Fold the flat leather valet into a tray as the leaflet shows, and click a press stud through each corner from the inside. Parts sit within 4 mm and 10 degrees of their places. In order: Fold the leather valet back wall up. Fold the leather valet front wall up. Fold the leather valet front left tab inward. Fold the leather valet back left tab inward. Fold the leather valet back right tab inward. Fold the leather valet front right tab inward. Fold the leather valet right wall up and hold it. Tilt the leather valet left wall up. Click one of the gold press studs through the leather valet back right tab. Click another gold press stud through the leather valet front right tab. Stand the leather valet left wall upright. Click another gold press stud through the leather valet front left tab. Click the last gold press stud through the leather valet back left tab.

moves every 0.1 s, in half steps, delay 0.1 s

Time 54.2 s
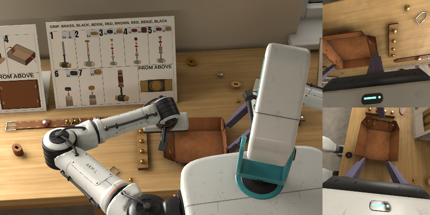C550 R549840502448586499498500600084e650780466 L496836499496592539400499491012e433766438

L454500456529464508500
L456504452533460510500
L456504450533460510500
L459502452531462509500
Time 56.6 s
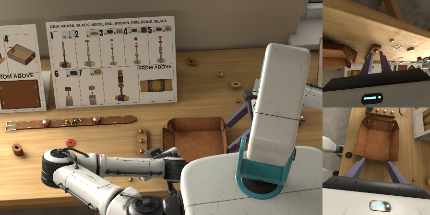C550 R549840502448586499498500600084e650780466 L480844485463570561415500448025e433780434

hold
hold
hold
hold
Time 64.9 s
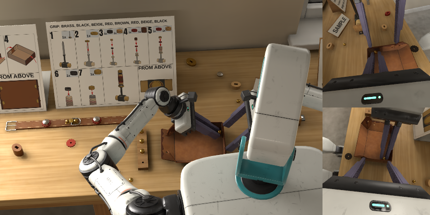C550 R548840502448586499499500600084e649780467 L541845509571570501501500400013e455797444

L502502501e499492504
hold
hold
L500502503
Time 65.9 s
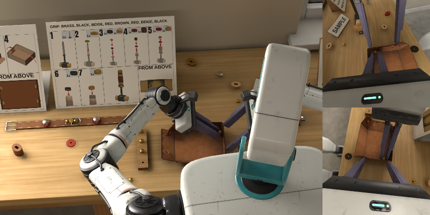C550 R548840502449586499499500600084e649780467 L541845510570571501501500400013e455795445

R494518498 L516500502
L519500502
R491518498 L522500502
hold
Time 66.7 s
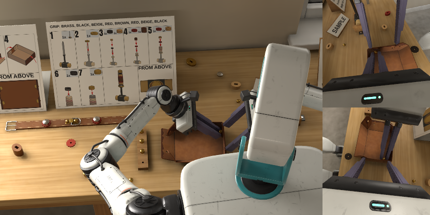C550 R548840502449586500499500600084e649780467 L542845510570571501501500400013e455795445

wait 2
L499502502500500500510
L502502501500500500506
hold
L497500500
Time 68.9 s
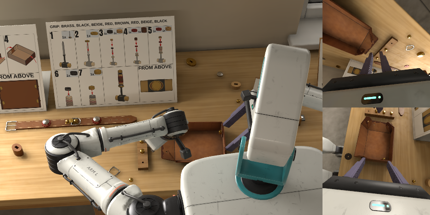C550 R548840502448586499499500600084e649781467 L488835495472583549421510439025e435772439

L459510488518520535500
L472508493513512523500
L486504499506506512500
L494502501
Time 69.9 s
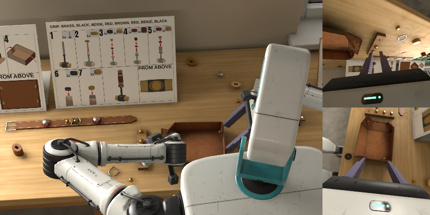C550 R548840502448586500499500600084e649781467 L480839493463571560414499449025e433774437

L497530508501500498500
L499522504
L499512502500500500475
hold
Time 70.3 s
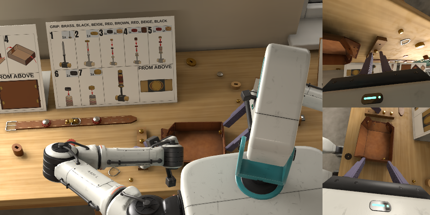C550 R548840502448586499499500600084e649781467 L479844495464571561414500448025e433776436

L500504500
hold
hold
hold
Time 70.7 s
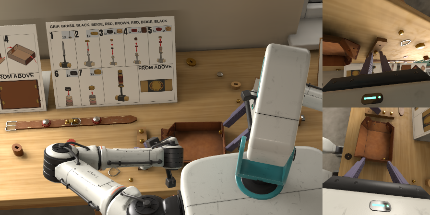C550 R548840502448586499499500600084e649781467 L479844495464571561414500448019e433776436

hold
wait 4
L500496503
L500490503
L503478500500498497500
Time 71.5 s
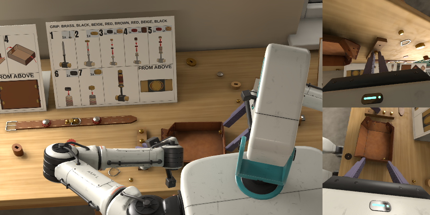C550 R548840502448586499499500600084e649781467 L479844495464571561414500448013e433776436

L508468499496496492500
L522470497487488477500
L538478494479478463500e499474507
L551484494472472452500e504482508
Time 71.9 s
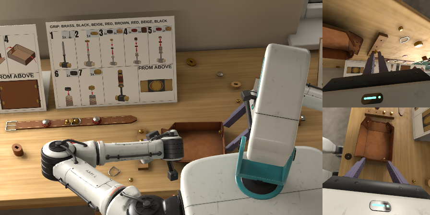C550 R548840502448586500499500600084e649781467 L483837494469579553419507442013e433772437

L562486493468468444500e499492502
L566486491467466438500
L567484492467466438500
L569488493468466441500
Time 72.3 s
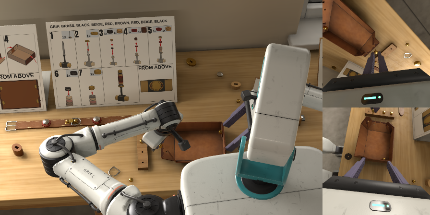C550 R548840502448586499499500600084e649781467 L496834492498596527443521421013e433771437

L572492493468468441500
L575498493469468440500
L578502495469466440500
L578504498469466440500
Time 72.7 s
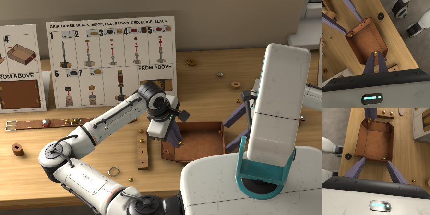C550 R548840502448586499499500600084e649781467 L513832490538592507475517405013e433779435

L577504500471468444500
L572508496478476457500
L569514491486484473500
L556516488493492487500e513520503
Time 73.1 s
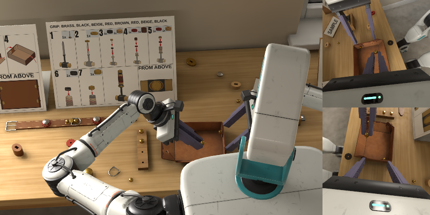C550 R548840502448586499499500600084e649781467 L530833489568573501499502400013e435789432

L539516490
L519510495
L507504498
hold
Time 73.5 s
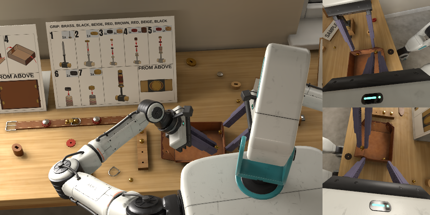C550 R548840502448586499499500600084e649781467 L537835487571571501502500400013e437790433

hold
hold
L502520501
L504536501500502500500
L507534501
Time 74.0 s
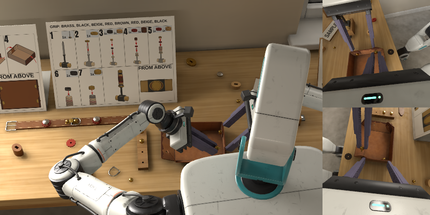C550 R548840502448586499499500600084e649781467 L537838487571571501501500400013e438792433

L509522502
L509512502
L509504502
L510502503
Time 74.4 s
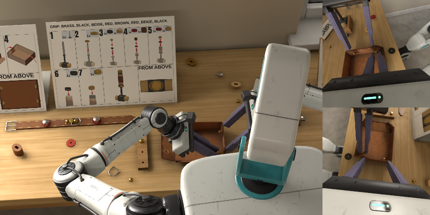C550 R548840502448586499499500600084e649781467 L539842487571571500501500400013e439793433

L512502502
L509502502
hold
L507500501
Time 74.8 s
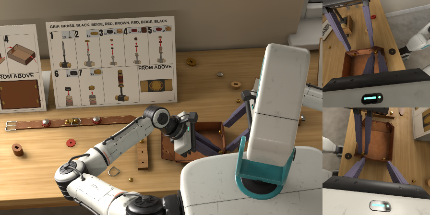C550 R548840502449586499499500600084e649780467 L540843487570571500501500400013e440794434

L507498501
L510498500
L512500502
hold
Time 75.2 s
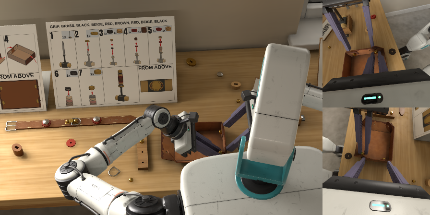C550 R548840502449586499498500600084e649780467 L540842487570572500501500400013e440793434

hold
L500500500
L492500501
L490500503
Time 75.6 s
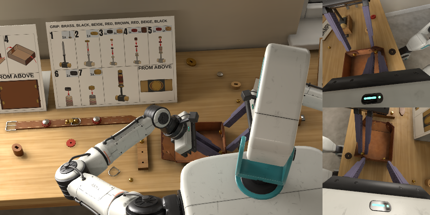C550 R548840502448586499498500600084e649780467 L540842487570571500501500400013e440794434

L495500503
L502500501
L507500501
L509500502
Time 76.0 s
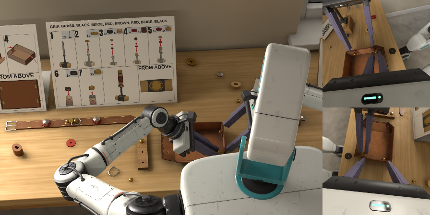C550 R548840502448586499498500600084e649780467 L540842488571571500501500400013e440794434

L509500502
hold
L502500501
hold
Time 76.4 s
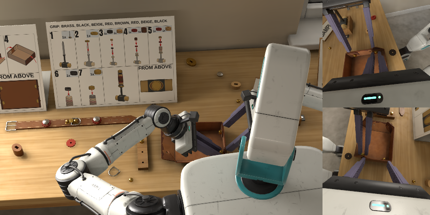C550 R548840502448586499498500600084e649780467 L541842488570571500501500400013e440794434

hold
L500500503
L498502506
L497504510
L498504512
L498504512
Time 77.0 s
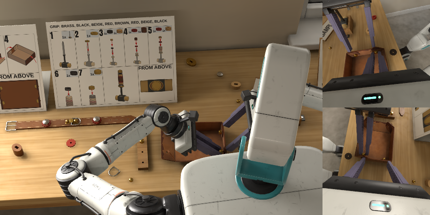C550 R548840502448586499498500600084e649780467 L541842489571571500501500400013e441794435

L498504512
L500504510
L500506510
L500506510
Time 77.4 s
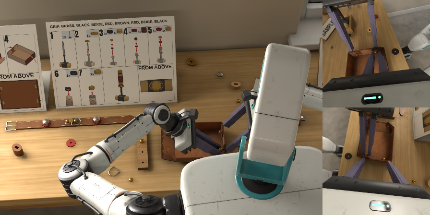C550 R548840502448586499498500600084e649780467 L541843491571571500501500400013e442794436

L498506509
L498506509
L501506508
L501508508
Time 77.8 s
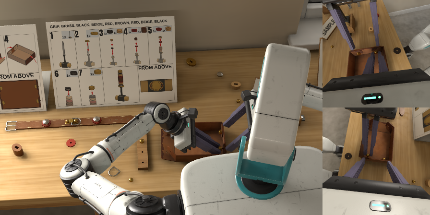C550 R548840502448586499498500600084e649780467 L540844493571571500501500400013e443795437

L502508507
L503506505
hold
L506502502
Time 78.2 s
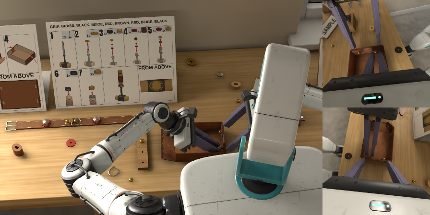C550 R548840502448586499498500600084e649780467 L540845494571571500501500400013e444795437

L507502501
hold
hold
L500500500
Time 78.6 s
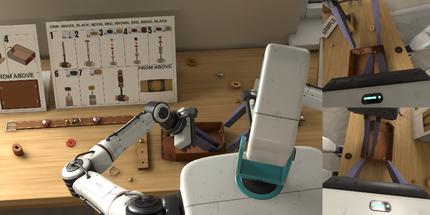C550 R548840502449586499498500600084e649780467 L540845494570571500501500400013e444795437

L493498499
L487488494e483488492
L483476486e479482491
L488468483e479484491
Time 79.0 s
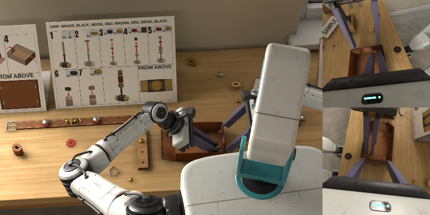C550 R548840502448586499498500600084e649780467 L538842492571571501501500400013e441793435

L494466482e482486491
L496474486e486490492
L496484492e492492497
hold
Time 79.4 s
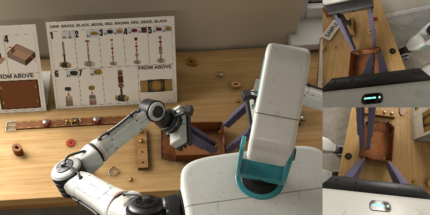C550 R548840502448586499498500600084e649780467 L537836489570571501501500400013e438790434

hold
hold
L500500500
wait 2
L499504507
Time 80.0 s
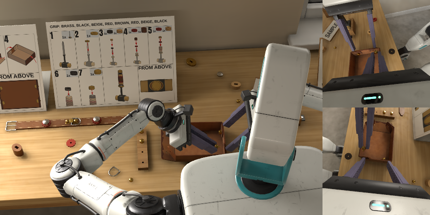C550 R548840502448586499498500600084e649780467 L537836489571571500501500400013e438790434

L502506514
L502504517
L502504514501498498500
hold
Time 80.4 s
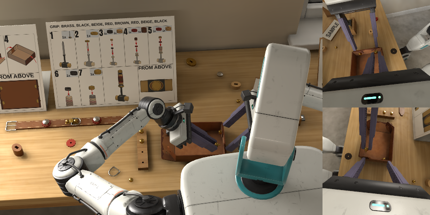C550 R548840502448586499498500600084e649780467 L537837492571571501501500400013e439791435

hold
hold
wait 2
L503520502499500502500
L508538503
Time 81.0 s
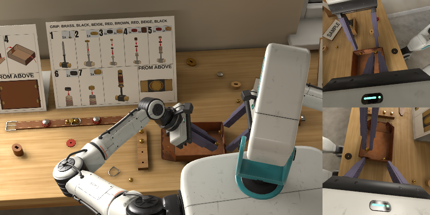C550 R548840502448586499498500600084e649780467 L537837492571570501502500400013e440791435

L509534502
L506522502
L509512502
L509504502
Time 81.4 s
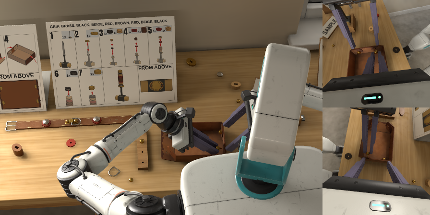C550 R548840502448586499498500600084e649780467 L539844492571571501502500400013e442794436

L509502502
L512500502
L509502502
L506504502
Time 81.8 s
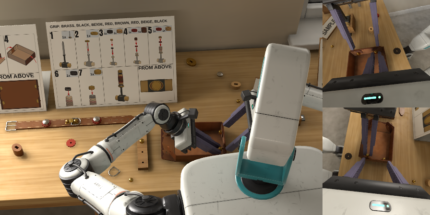C550 R548840502448586499498500600084e649780467 L541844492570571501502500400013e443794436

L504500501
L504498501
L507498501
L509500502
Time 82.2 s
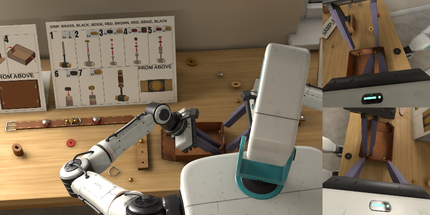C550 R548840502448586499498500600084e649780467 L541844492570571501502500400013e443794436

hold
hold
L503500502
L499502504
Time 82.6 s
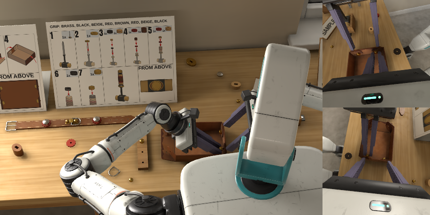C550 R548840502449586499498500600084e649780467 L541844492570571501501500400013e443794437

L499504507
L500508510
L500508510
L501506508
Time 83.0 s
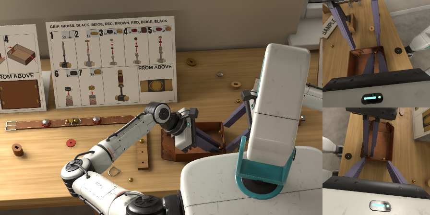C550 R548840502448586499498500600084e649780467 L541845494571571501501500400013e444795437

hold
hold
L502502504
L503502502
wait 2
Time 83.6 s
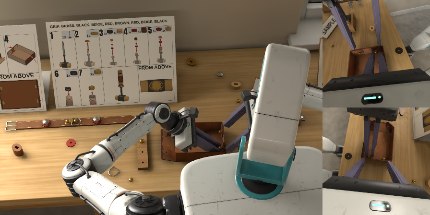C550 R548840502448586499498500600084e649780467 L541845494571571501501500400013e444795437

L503500502
hold
L503500500
L503498500
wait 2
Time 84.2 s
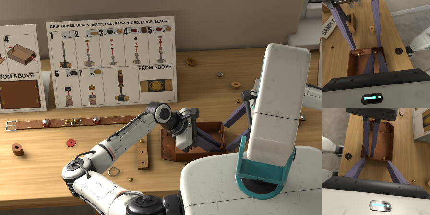C550 R548840502448586499498500600084e649780467 L542845494571571501501500400013e444795437

hold
hold
L500502503
hold
L500502503
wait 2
R500518497 L503502502
L508500503
R497518498 L510500503
L513500503
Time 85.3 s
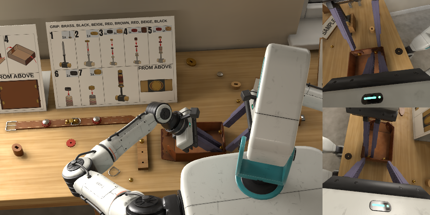C550 R548840502449586499498500600084e649780467 L542845494570571501501500400013e444795437

R494518498 L516500502
R492518497 L520500503
L523500503
R490518497 L525500504
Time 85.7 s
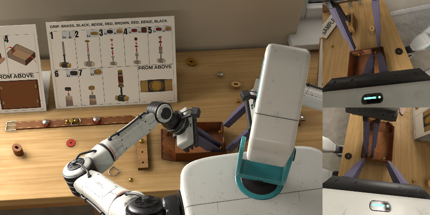C550 R548840502449586499498500600084e648780467 L542845494570572501502500400013e445795438

R492518497 L518500504
R494518495 L509500502
R498518496 L503502502
R501518496 L499502502
